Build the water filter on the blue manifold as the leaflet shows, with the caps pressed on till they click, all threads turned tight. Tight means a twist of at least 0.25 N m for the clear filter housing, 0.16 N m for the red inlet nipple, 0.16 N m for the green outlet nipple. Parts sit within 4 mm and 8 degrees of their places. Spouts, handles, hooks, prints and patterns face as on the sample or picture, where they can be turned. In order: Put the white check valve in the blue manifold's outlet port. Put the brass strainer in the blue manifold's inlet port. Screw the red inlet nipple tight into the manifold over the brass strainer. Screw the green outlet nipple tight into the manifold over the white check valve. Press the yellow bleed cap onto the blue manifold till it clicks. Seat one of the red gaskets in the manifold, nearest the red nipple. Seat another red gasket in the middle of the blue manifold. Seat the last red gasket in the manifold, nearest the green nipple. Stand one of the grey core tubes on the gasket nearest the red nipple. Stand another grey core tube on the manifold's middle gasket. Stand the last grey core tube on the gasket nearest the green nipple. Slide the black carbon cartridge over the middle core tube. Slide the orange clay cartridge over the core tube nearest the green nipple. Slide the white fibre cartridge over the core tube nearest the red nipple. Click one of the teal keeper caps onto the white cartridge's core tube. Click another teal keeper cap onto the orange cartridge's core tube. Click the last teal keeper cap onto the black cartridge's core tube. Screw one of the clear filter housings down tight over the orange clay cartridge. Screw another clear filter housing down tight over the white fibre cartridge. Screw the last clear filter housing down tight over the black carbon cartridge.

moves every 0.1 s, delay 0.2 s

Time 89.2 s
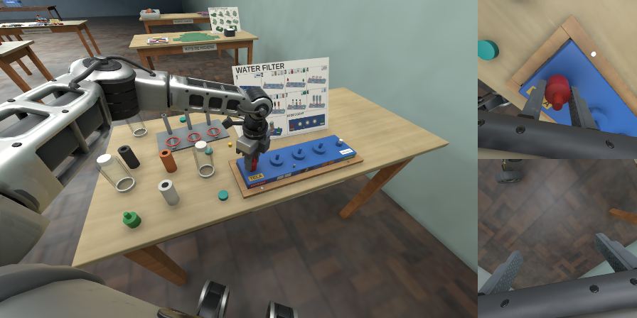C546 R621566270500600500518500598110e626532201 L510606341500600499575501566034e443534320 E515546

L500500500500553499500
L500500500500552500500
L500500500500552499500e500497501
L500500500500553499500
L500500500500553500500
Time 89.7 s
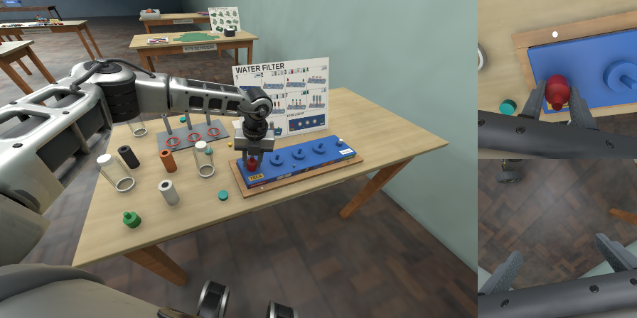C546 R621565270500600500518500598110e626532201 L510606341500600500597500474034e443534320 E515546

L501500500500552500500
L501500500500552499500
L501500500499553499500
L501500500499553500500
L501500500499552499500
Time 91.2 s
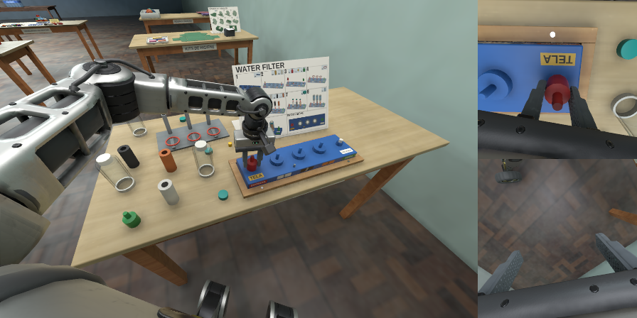C546 R621565270500600500518500598110e626532201 L510606341500600500400500508034e443535319 E515546

L500500499500553500500
L500500499500553500500
L500500500499549500500
L500500500500530500500
L500500500500511500500
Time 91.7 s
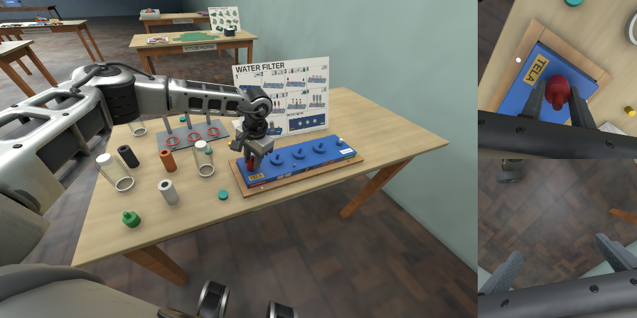C546 R621565270500600500518500598110e626532201 L510606341500600500449500586034e443536319 E515546

hold
hold
L500500500500500500511
hold
hold
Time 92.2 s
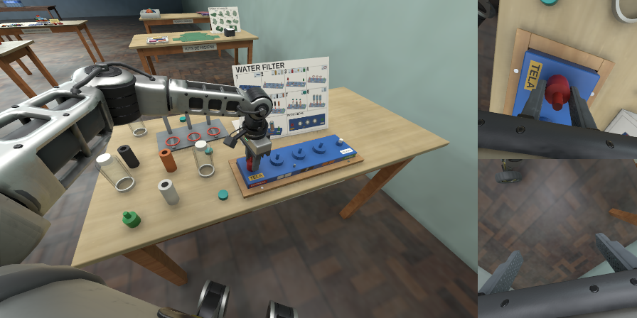C546 R621565270500600500518500598110e626532201 L510606341500600500458500591034e443536319 E515546

hold
L500500500500496500500
L500500500500478500500e500496500
L500500500500460500500
L500499500500452500500
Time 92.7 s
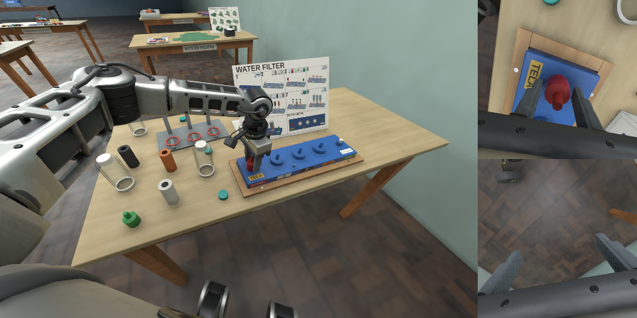C546 R621565270500600500518500598110e626532201 L510606341500600500446500584045e443536319 E515546

L500500500500450500500
L499500500500449500500
L500500500500449500500
L500500500500450500500
L500500500500450500500
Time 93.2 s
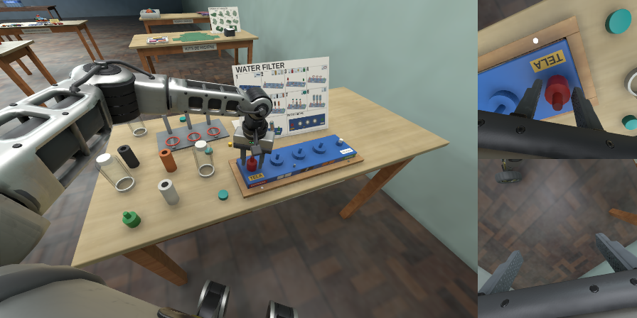C546 R621565270500600500518500598110e626532201 L510606341500600500400500507045e443535319 E515546

L500500500500449500500
L500500500499449500500e500497500
L500500500499450500500
L500500500500450500500
L500500500500449500500
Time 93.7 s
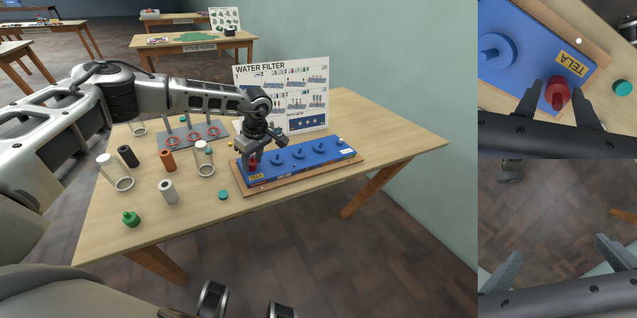C546 R621565270500600500518500598110e626532201 L510606341500600499436499423045e443535319 E515546

L500500500500453501500
L500500500500471501500
L500500500500489500500
hold
hold
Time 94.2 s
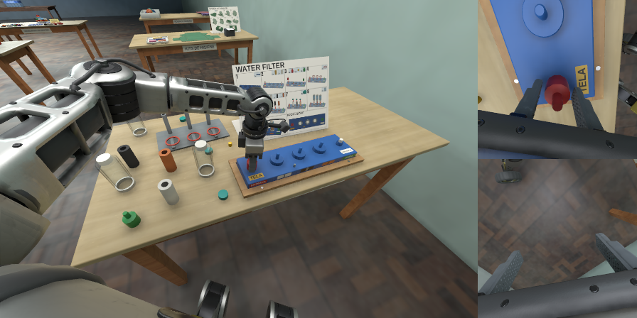C546 R621565270500600500518500598110e626532201 L510606341500600499496499400045e443535319 E515546

L500500500500501500481
hold
L500500500
hold
L500500500500503500500
L500500500500521500490
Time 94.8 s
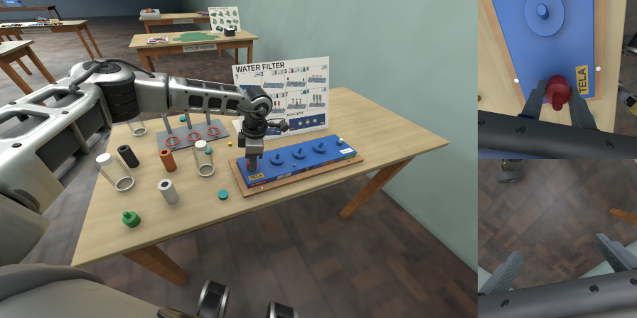C546 R621565270500600500518500598110e626532201 L510606341500600499495499400034e443535320 E515546

L500500500500540500500
L500500500500548500500
L500500500500550500500
L500500500500551499500e499498500
L500500500500550499500
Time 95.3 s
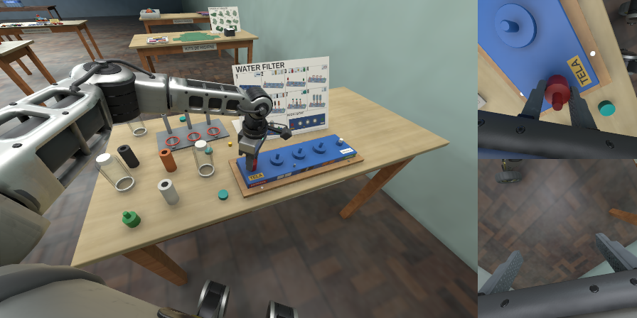C546 R621565270500600500518500598110e626532201 L510606341500600499441499419034e443535319 E515546

L500500500500550500500
L500500500500549499500
L500500500500542499500
L500500500500535500500
L500500500500532499500
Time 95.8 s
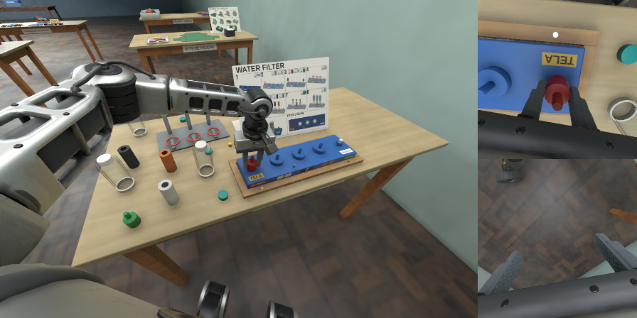C546 R621565270500600500518500598110e626532201 L510607341500600500400500498034e443536319 E515546

L500500500500532499500
L500500500500532500500
L500500500500531500500
L500500500500520500500
hold
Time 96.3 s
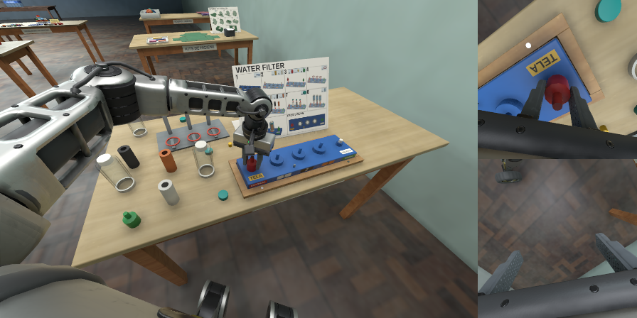C546 R621565270500600500518500598110e626532201 L510607341500600500416500553034e443536319 E515546

hold
L500500499500504500519
hold
hold
hold
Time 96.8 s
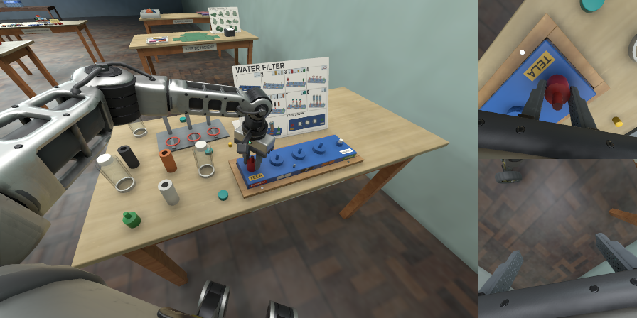C546 R621565270500600500518500598110e626532201 L510607341500600500422500562050e443536319 E515546

L500498500
L500490500
L499480500500499500500
L495467498500498500500
L488459494500495500500
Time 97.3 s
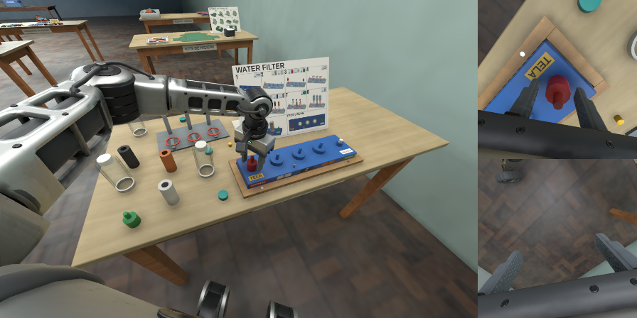C546 R621565270500600500518500598110e626532201 L510604341500600500423500564052e442534319 E515546

L472466486500489500500e469477495
L456479478499482500500
L448488474499477500500
L447492473500473500500
L446498473500471500500
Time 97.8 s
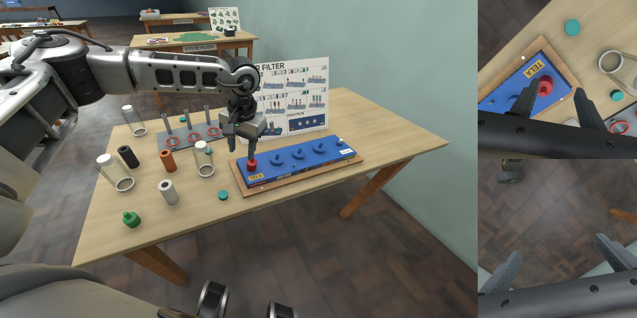C546 R621565270500600500518500598110e626532201 L495588334500600500411500546052e422525315 E515546

L446505473499469500500
L446509473499468501500
L446510473499467501500
L446510473499468500500
L446511472499469500500
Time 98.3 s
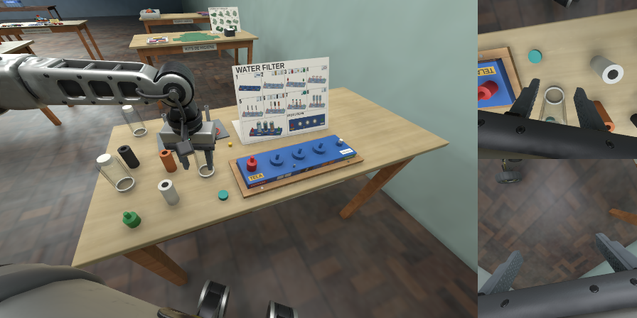C546 R621565270500600500518500598110e626532201 L466589319500600500400500491052e394527298 E515546

L447511473500471501500
L448510473500473501500
L451511475500478501500
L456513478499483501500
L467514484499488500500e492509453
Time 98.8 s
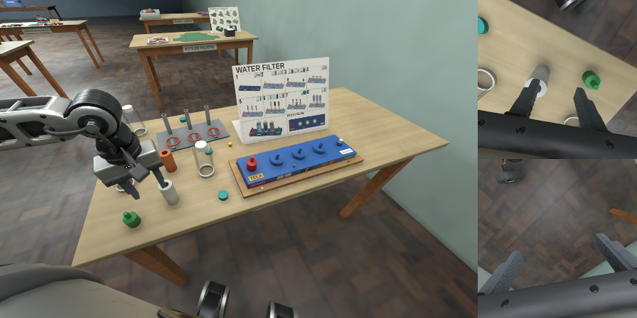C546 R621565270500600500518500598110e626532201 L437594305501600500420501440052e374535265 E515546

L479513490500493500500
L491507495
L497502498
hold
hold
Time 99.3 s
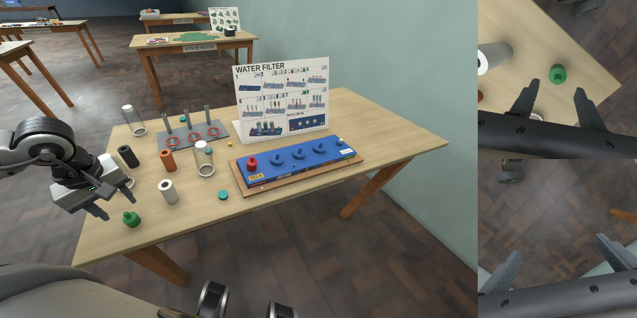C546 R621565270500600500518500598110e626532201 L425600298500600500430500429052e371537250 E515546

L501509500
L501518500
L500526500
L500530500
L500527500
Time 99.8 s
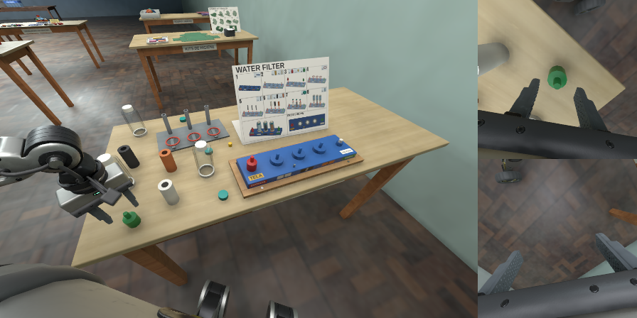C546 R621565270500600500518500598110e626532201 L425605298500600500430500429052e371536251 E515546

L500521500
L500511500
L500503500
hold
hold
